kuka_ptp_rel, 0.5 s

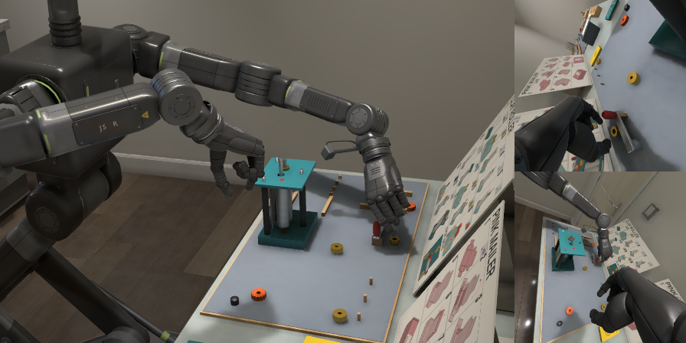R joints 125 63 -109 104 112 -59 -11, 481 -239 245, 0 0 -100, 64 76 0, 14, tips 15 26 124, 15 67 125, 6 43 74, -10 40 66, -22 39 60. L joints 81 6 -74 33 100 -49 -81, 711 11 53, 44 -1 -90, -5 100 -3, 17, tips 15 -24 124, 15 -70 125, 7 -43 74, -10 -40 66, -22 -39 60. Torso joints 251. Base. Camera 895 -1253 821, -31 84 -45, 94 32 -6

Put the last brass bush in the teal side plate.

R: PTP_REL {A1 -0.03, A2 -0.03, A3 0.00, A4 0.09, A5 -0.07, A6 0.06, A7 0.12}
R: GRIP(14.2)
L: PTP_REL {A1 -1.91, A2 -1.45, A3 1.20, A4 -3.18, A5 0.18, A6 0.94, A7 -3.40}
L: GRIP(16.8)
L: SET_thumb({thumb_x -0.1, thumb_y -1.4, thumb_z -0.1})
L: SET_index({index_x 0.1, index_y 1.1, index_z 0.0})
